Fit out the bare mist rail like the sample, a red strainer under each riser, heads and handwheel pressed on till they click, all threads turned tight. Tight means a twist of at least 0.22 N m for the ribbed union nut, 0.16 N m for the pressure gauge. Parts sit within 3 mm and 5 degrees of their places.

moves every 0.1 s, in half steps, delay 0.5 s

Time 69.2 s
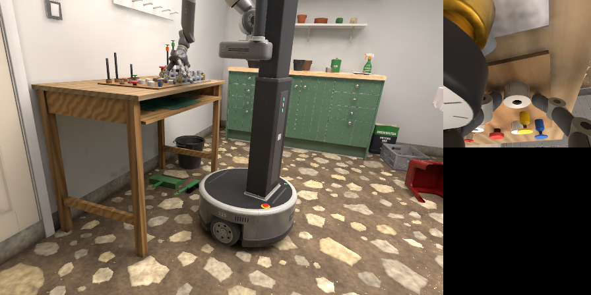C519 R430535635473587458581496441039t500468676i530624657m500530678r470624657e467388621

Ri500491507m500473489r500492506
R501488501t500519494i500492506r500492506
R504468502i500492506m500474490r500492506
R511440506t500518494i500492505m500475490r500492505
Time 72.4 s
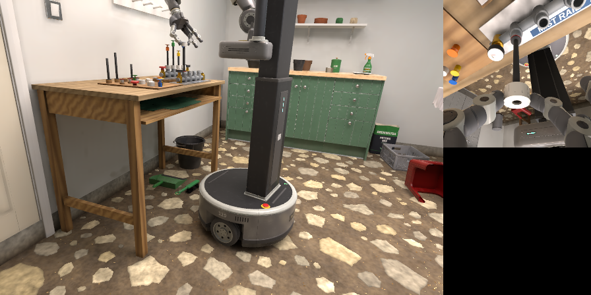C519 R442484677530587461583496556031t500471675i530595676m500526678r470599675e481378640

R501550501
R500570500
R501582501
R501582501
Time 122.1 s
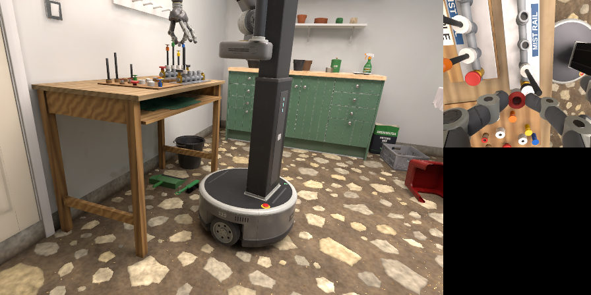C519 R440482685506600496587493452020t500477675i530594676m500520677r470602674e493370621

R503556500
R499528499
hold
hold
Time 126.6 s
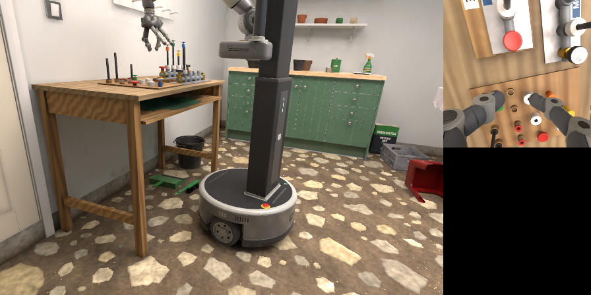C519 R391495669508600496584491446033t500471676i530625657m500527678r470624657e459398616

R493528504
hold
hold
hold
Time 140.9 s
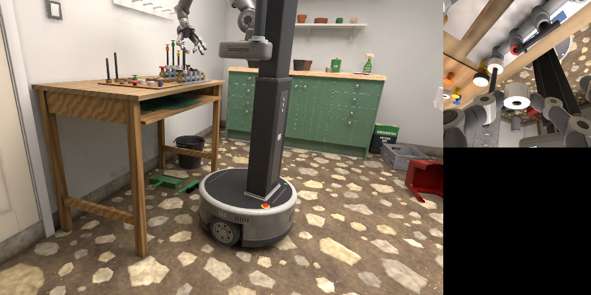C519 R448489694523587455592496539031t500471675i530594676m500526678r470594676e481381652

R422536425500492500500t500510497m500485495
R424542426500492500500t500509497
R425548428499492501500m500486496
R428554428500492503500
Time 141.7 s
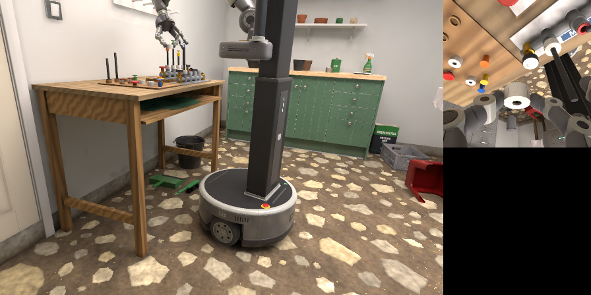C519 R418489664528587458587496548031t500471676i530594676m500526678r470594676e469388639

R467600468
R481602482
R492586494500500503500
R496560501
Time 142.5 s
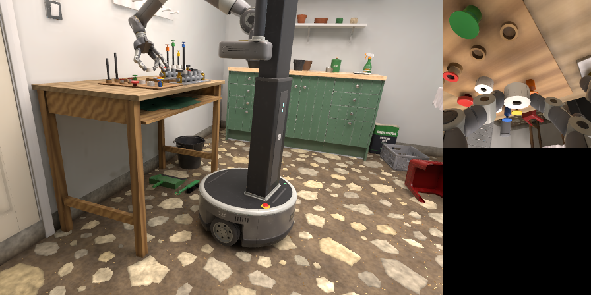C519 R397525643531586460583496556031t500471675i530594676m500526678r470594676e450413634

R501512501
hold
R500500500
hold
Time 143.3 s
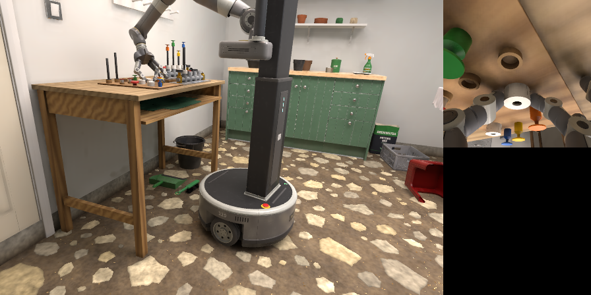C519 R396535643530587460583497556032t500471676i530594676m500526678r470594676e448418635

Rt500497500m500503500
Rt500496500m500503500
R500500500500498500500t500495500i500511495m500505500r500511494
Ri500520489r500517491
R500498500i500517490r500517491
R497490506i500516490r500516490
R492476512i500511492r500514489
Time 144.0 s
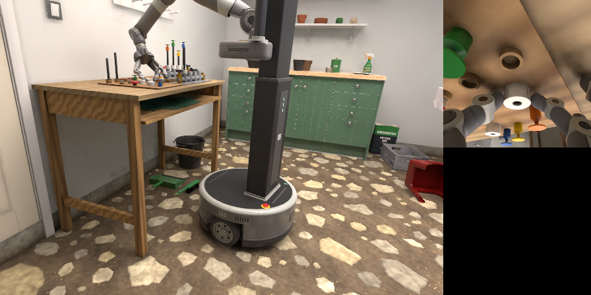C519 R396535643530587460582497557038t500468676i530594676m500530678r470594676e447418635

R499450525504494502500i500510492r500511491
R513426534507486505500
R538422535514472512500i500505496e537426460
R562432532520456519500r500502499e556404434
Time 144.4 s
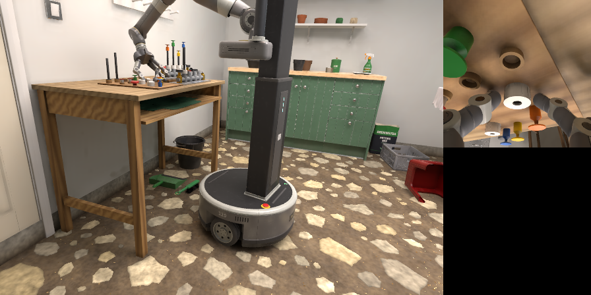C519 R396535643530587461582497557045t500465676i530614665m500533678r470613666e448418635

R573444525523446525500i500505496
R575454528523442528500i500504496
R574462533520438530500
R571468532517438533500r500502498
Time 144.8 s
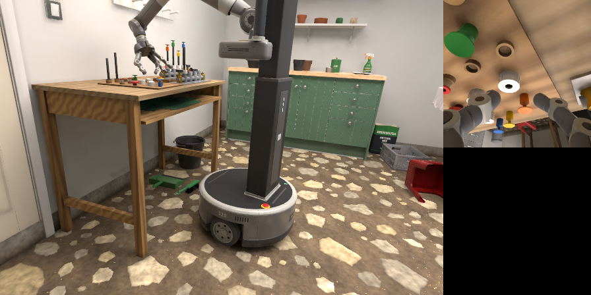C519 R399521651530590469575498566046t500465676i530619662m500534678r470624658e453407632

R569474534513438537500
R567476537508438539500
R559478538506444536500
R545484531502456528500
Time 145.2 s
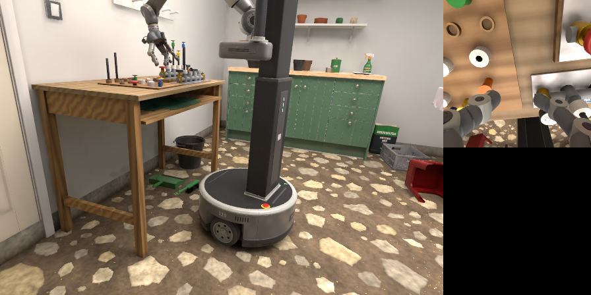C519 R415511658516599495540498591046t500465676i530624658m500534678r470623659e473383623

R534490525498466521500
R530492524496468520500
R530490527495470518500
R530490527494472517500
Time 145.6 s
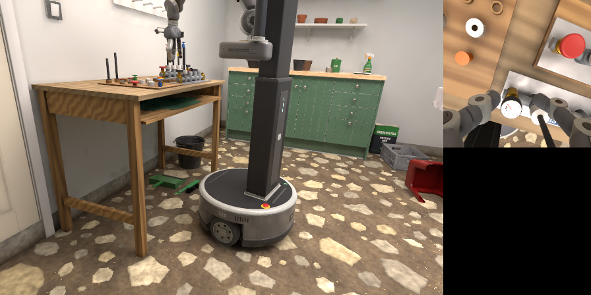C519 R429505666487599503495496600046t500465676i530625657m500534678r470623659e499367629

R526494525494472517500
R523494525492472515500
R526492528491470517500
R530494535489466518500
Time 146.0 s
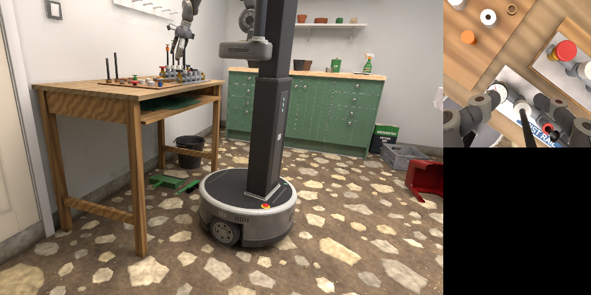C519 R436503671471596496471495596046t500465676i530625656m500534678r470623659e510364636

R532494541488464519500
R534494545485462519500
R536498559481456520500
R540502575477452522500
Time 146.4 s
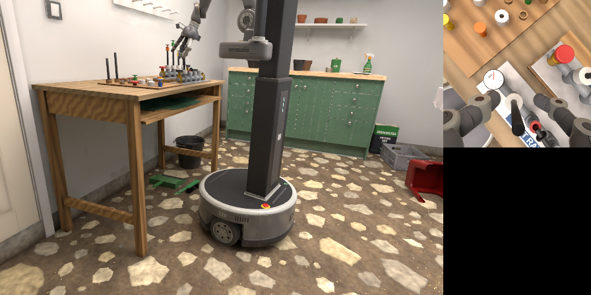C519 R441501676462591483451496587046t500465676i530625656m500534678r470623659e513364642

R539520586478456518500
R532546588484468512500e481582629
R520562572490480507500
R508560539
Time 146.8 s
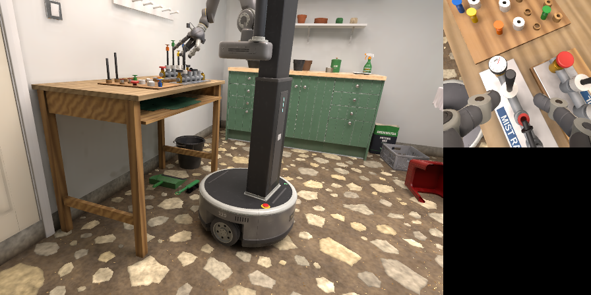C519 R449499686457581461428495570046t500464676i530625656m500534678r470623659e510369656

R501544513
R500520500
hold
hold
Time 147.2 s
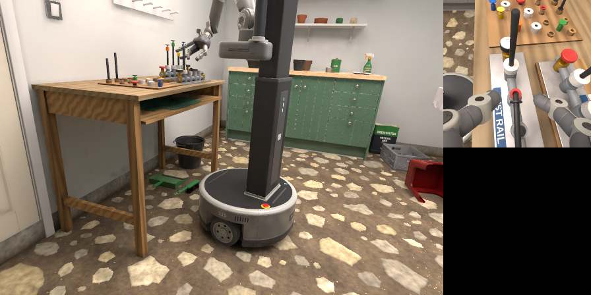C519 R456507704461571441414494550046t500464676i530625656m500534678r470623659e505385683

R500498500500500500500
hold
R500500500
R499510499t500507500m500495500r500502498
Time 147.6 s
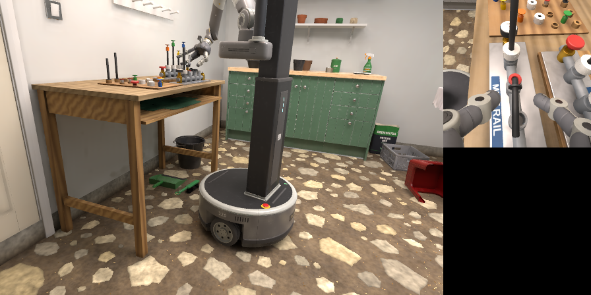C519 R456513706461570440413494549046t500464676i530625656m500534678r470623659e504389687

R496526493t500510500
R496538493500498500500t500505500m500495500
R497538497t500505500m500495500r500502498
R499528499m500495500
R500512500t500507498i500498502m500490497r500501499
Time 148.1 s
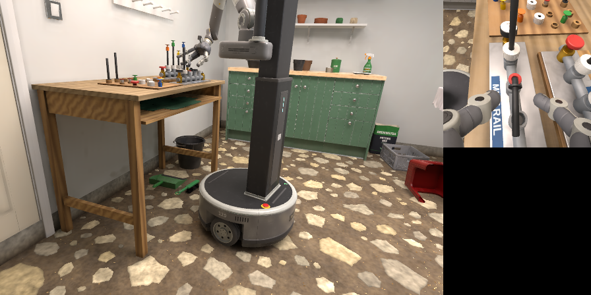C519 R456514705461570440413494550044t500465676i530625656m500533678r470623659e504389687

R500502500t500501500i500500501m500497500r500503497
Rt500507498i500497503m500488496r500501499
Rt500499501i500500499m500502501r500504496
Rt500505501m500498501r500504497
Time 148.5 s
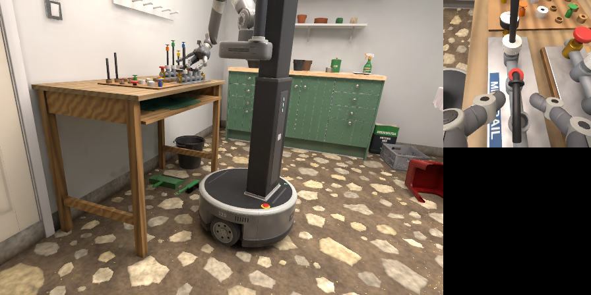C519 R455522705462570440413494549030t500473676i530625656m500526678r470622660e502394690

Rm500500502
Ri500504496
Rt500504500m500496500
Rt500504500m500496500
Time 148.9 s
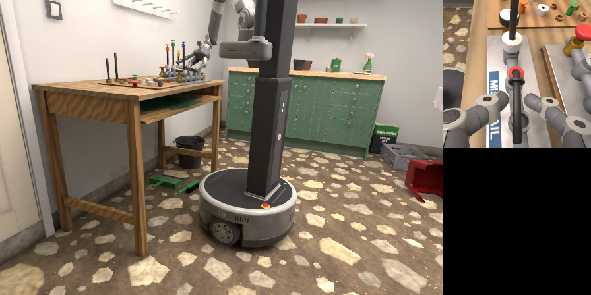C519 R455522705462570440413494549017t500477675i530622659m500517676r470621661e502394691

Rt500502499i500505496m500497499
Rt500510496i500502498m500486494r500495504
Rt500517492i500499501m500474487r500493506
Rt500522490i500494505m500468483r500493506
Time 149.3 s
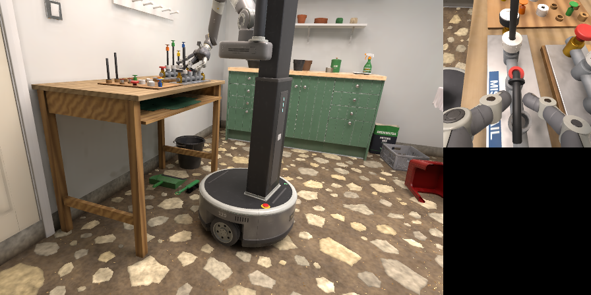C519 R455522705462570440413494549013t500481676i530620661m500517678r470624657e502394691

Ri500493505r500492506
R501494499501504499500i500492506r500492506
R501484499504510496500i500494504r500492506
R501478499510522493500i500494504r500492505
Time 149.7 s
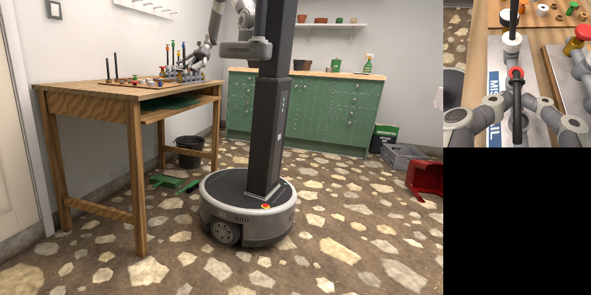C519 R455522705462570440413494549006t500484675i530619662m500514677r470621660e502394691

R502480496516538488500r500492505
R502484493522550482500i500495503r500492505
R500484492522558477500r500492504
R499484493521560472500
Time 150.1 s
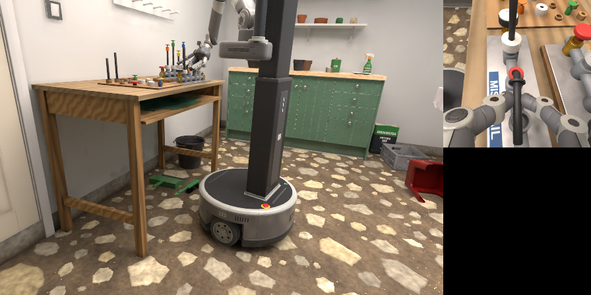C519 R455520705461572443415495552005t500485675i530611668m500513676r470612667e502391688

R499486496518556472500i500497502r500496502
R499488496515552472500i500497502r500495502
R497490497511548474500
R494492497507542478500i500499500
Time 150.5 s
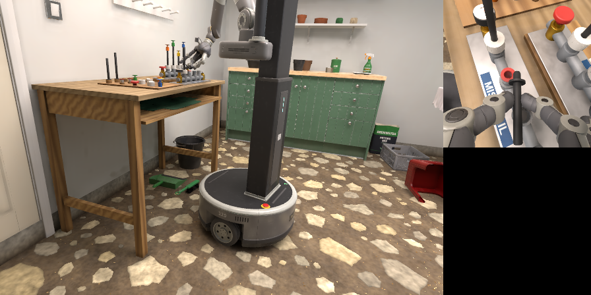C519 R455517704455584469438495578005t500485675i530605672m500513676r470602673e504378672

R494494497504540477500
R494494497502540476500
R493494495502540476500i500498501
R493496495501540475500i500496502e440518444
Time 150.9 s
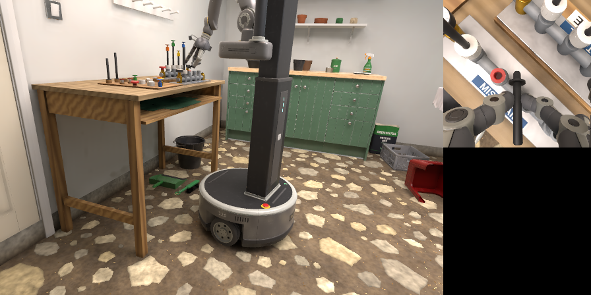C519 R455514704466594495473495596005t500485675i530602674m500513676r470596676e503370654

R493496495497548470500
R490494495493558466500
R492494497487562466500
R492496497483562467500
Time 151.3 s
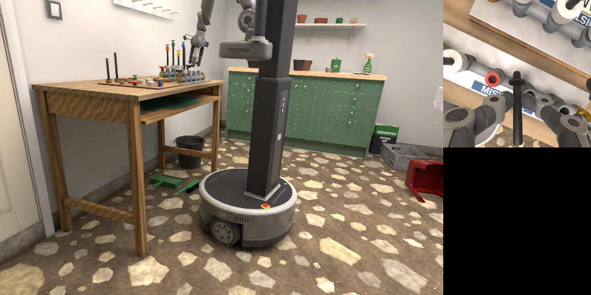C519 R455513703482598505504495600005t500485675i530602673m500513676r470595676e497370643

R493498498480560470500i500498500
R494498497478560471500
R496498498474562475500i500498501
R496498498470562479500
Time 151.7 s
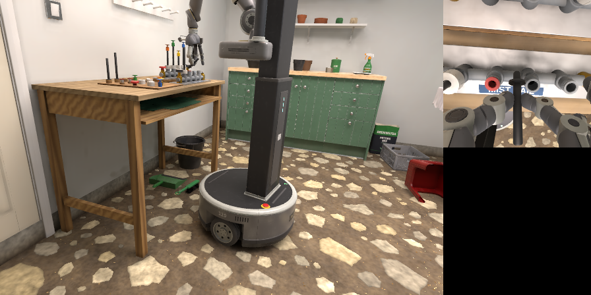C519 R454512702507600501544496590005t500485675i530598675m500513676r470595676e479378633

R497498497468562483500
R497500497467562487500
R499500496465562492500
R499500496463562496500
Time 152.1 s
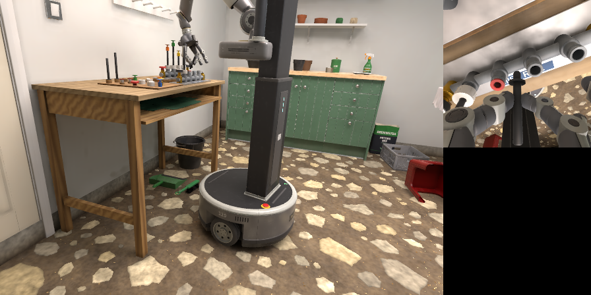C519 R453511700523595478579495561005t500485675i530596676m500513676r470595676e466391638

R499498493465560500500
R499498490467556503500
R495494486476540503500
R494494481487522504500
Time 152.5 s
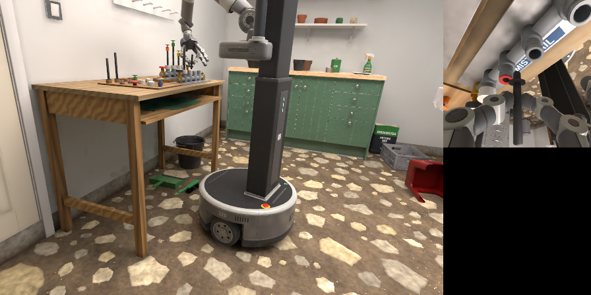C519 R452510699515583446598494518005t500485675i530595676m500513676r470595676e462401654

R493496487494510503500
R499498496
hold
hold
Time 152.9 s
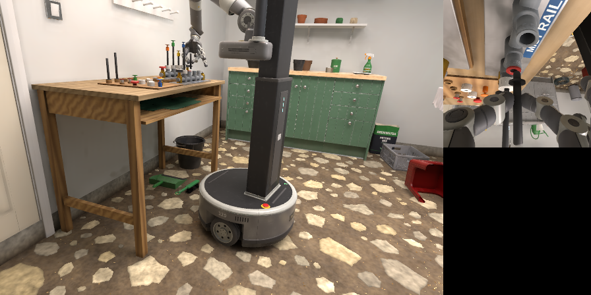C519 R451509696489569428598494480005t500485675i530595676m500513676r470595676e466404666

R500508497503500500500
R499516496504500499500
R497518497
R500516500501500499500
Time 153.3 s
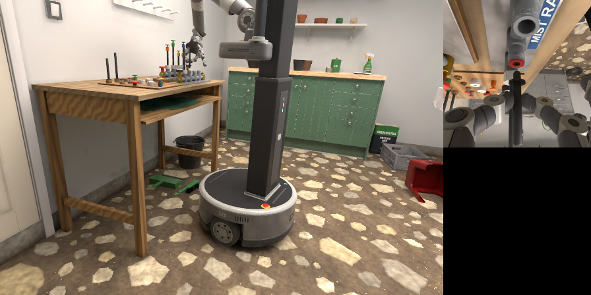C519 R450509695485567427597495476005t500485675i530595676m500513676r470595676e466403666

R501516501
R500516500
R500516500
R500514500
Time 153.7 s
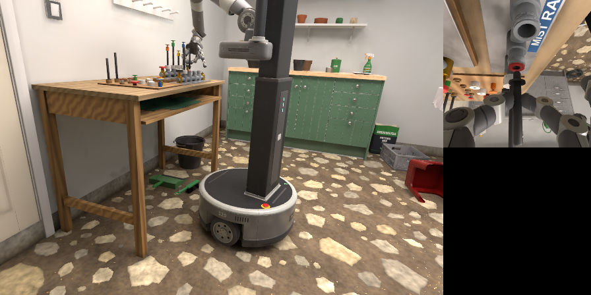C519 R449511694486568428597495476005t500485675i530595676m500513676r470595676e465405665

R500508500
hold
hold
Rt500515493m500476489
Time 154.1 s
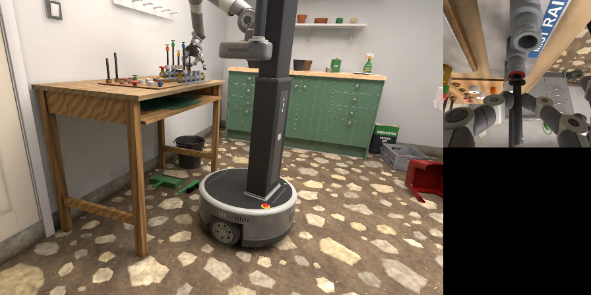C519 R449515694486568428597495476005t500485675i530595676m500513676r470595676e463407666

R500500500500498500500t500505498m500492497
Rt500499500m500501500
R500500500500498500500t500498500m500502500
Rt500497500m500502500
R499498499t500496500m500503500
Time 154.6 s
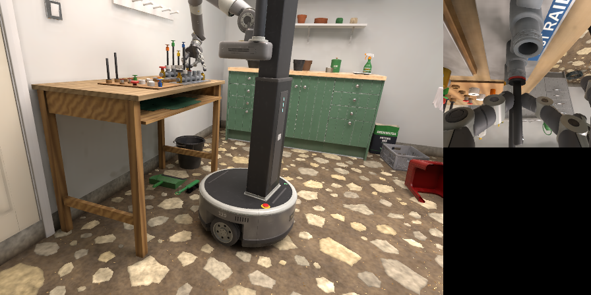C519 R449516694486568428597495476005t500485675i530595676m500513676r470595676e463408666

R497486491t500486500i500514492m500513500r500514493
R495470480500498500500t500482501i500517491m500518501r500520489e500478473
R487448457504496499500i500519489r500522486
R480432434510492499500i500514490r500516489
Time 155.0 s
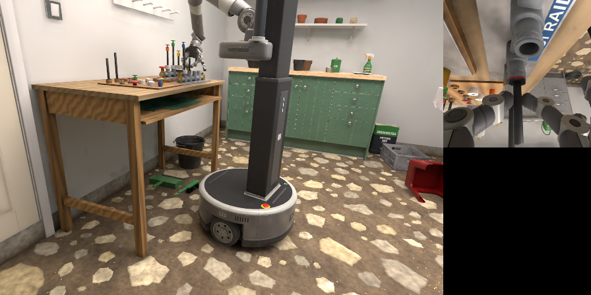C519 R449516694487568428597495477010t500483675i530595676m500516677r470595676e463408666

R473428418514488498500i500507494r500511491
R469432411517486498500i500505496r500507495
R460450406520484498500i500505495e546428400
R450470402520482498500t500499500r500503497e558436422
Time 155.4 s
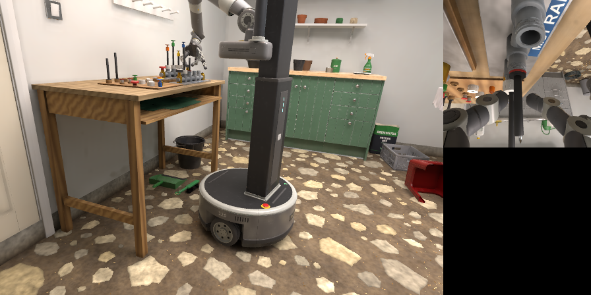C519 R449511691488569428597494478037t500470675i530610669m500529678r470609669e463402659

R437496406520484498500i500505496e531468430
R424524412517486498500i500504497
R415546426513490499500
R413560439507494502500i500505496
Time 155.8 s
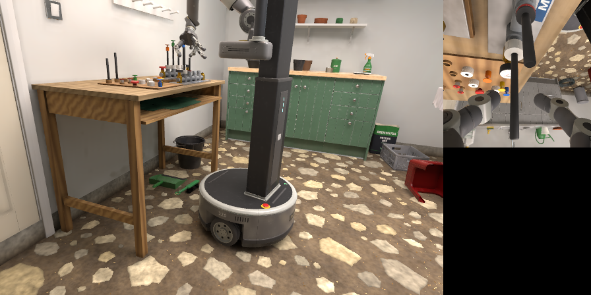C519 R442497673494577437599496486047t500464676i530617664m500534678r470622659e470386636

R413568453i500504496
R411572465
R413578480i500504496
R420582493i500503497
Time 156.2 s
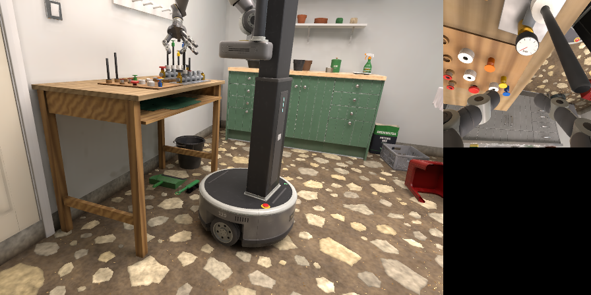C519 R427498653502585448600495497048t500463676i530620661m500535678r470624657e471384621

R442572502
R469554507
R488530505i500503497
hold
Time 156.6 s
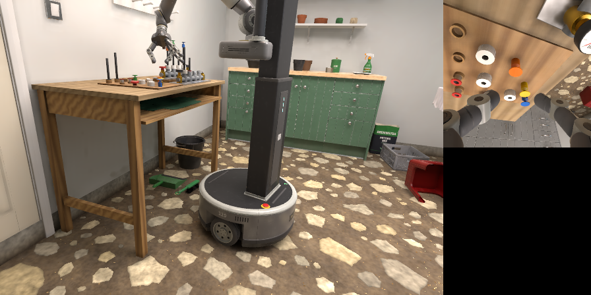C519 R408513643504586450600495499048t500463676i530620661m500535678r470624657e458399618

Ri500503497
Ri500503497
Ri500503497
Ri500503497
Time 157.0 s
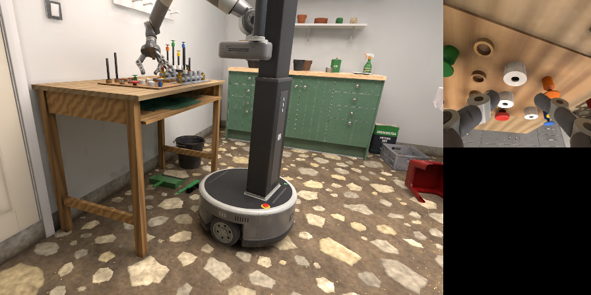C519 R397527643504586450600495499048t500463676i530620661m500535678r470624657e451411620

R500500503
Ri500505496
hold
Ri500505496
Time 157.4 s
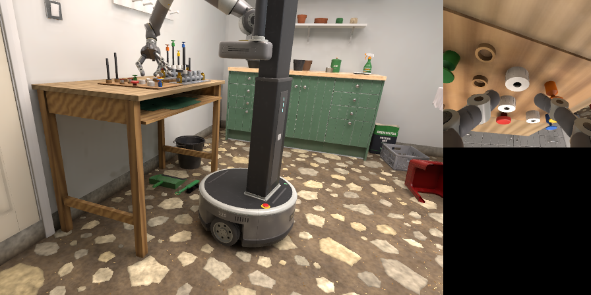C519 R397528643502586450600496498048t500463676i530617664m500535678r470624657e451410620

Ri500505496
Ri500504496
R501506501
R501520501i500504496
R501532499
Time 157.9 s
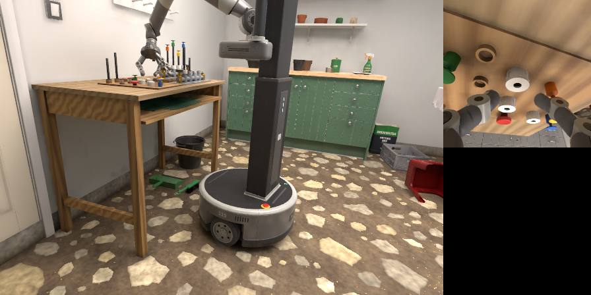C519 R397528643502586450600496498048t500463676i530620661m500535678r470624657e451410620

R501534499
R500526500
R500512500
hold
hold
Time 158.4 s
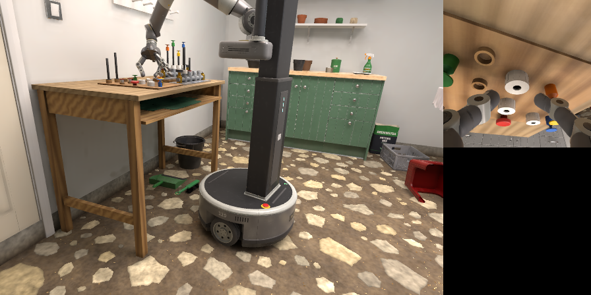C519 R397531644502586450600496498048t500463676i530621661m500535678r470624657e449413620

hold
Rt500505500i500503497m500495500
hold
Rt500505500m500495500
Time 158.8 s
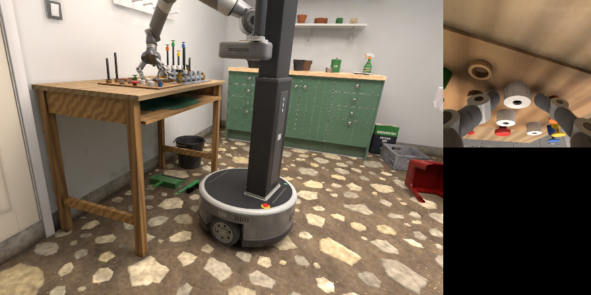C519 R397535643502586450600496498048t500463676i530621660m500535678r470624657e448415621

Rt500505500i500504496m500495500
Rt500505500m500495500
Rt500504499i500504497m500494498r500499501
Rt500510497i500501499m500484495r500494505
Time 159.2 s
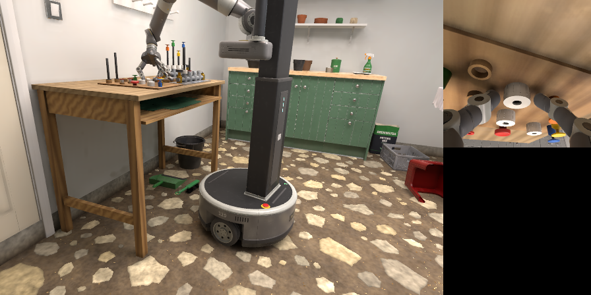C519 R397535643502586450600496498042t500466676i530621661m500531678r470624657e448415620

Rt500517494i500497503m500474490r500493506
R500490500t500518494i500492506m500473490r500492506
R500470500t500518494i500492506r500492506
R501442501500496500500t500517495i500492506r500492506e516470494
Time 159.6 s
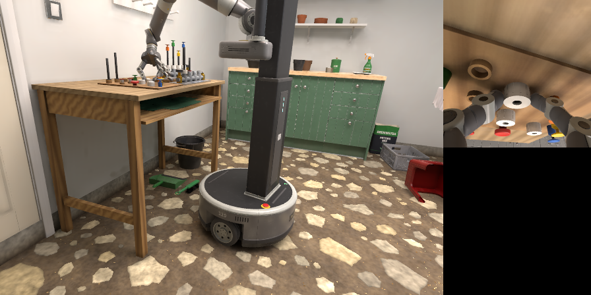C519 R397535643502586450600496498034t500470676i530620661m500528678r470624657e448415620

R501410504500490500500t500516495i500492505m500476491r500492505e526456495
R500390508500484500500t500515495i500492505r500492505
R502382514499478499500i500492505m500477492r500492505
R506382524499474499500i500492505m500478492r500492505
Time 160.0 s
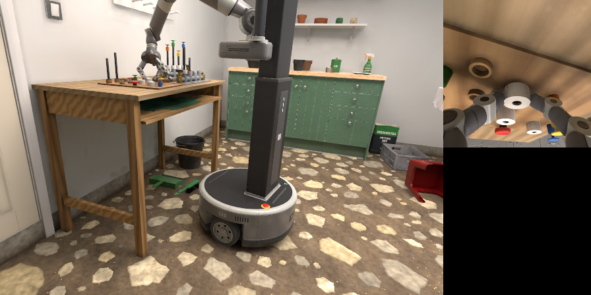C519 R397532643502586450600496498031t500472675i530615665m500526677r470615664e449413620

R514388539499472499500i500493504r500492505
R526398552499472499500
R541416571499474499500t500514496r500496502
R555440583499476499500i500498501
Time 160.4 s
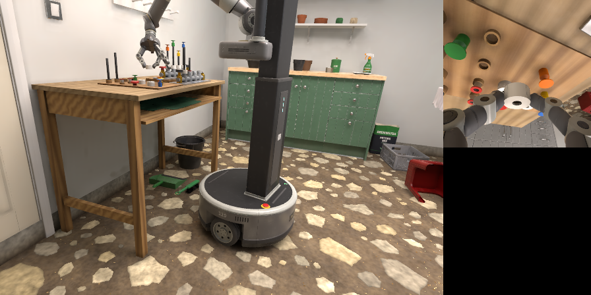C519 R397510645508587451599497509031t500472675i530606671m500526677r470606671e456402621

R567464590499480499500
R577484589499486499500m500479493r500499500
R584498588
R589510584t500513496i500499500r500498500
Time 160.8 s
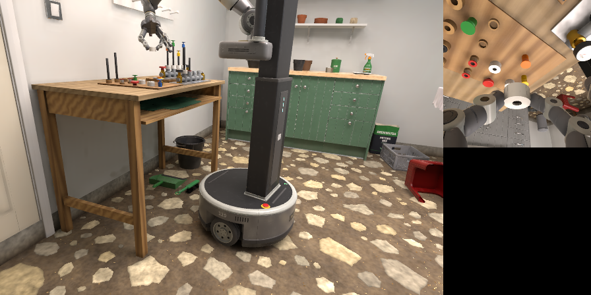C519 R403488656517587453596497529031t500472675i530599675m500526677r470598675e463393629

R593516577e517488528
R594524569
R594532557i500497501m500480493
R582538544
